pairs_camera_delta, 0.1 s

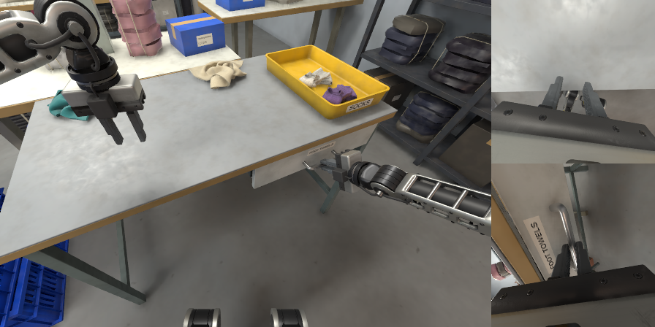R 257 4 678, -35 -18 92, 25 93 27, 12. L -244 -58 446, 0 66 75, 98 -14 13, 36. Base. Head 0 49. Camera 1160, 0 -66 -75

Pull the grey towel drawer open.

R: position x=+2 y=+4 z=-4 rotation rx=-0.1 ry=+0.0 rz=+0.3 grip=-12 | base forward=+0 left=+0 turn_left=+0.0 | head pan=-0.1 tilt=+0.2
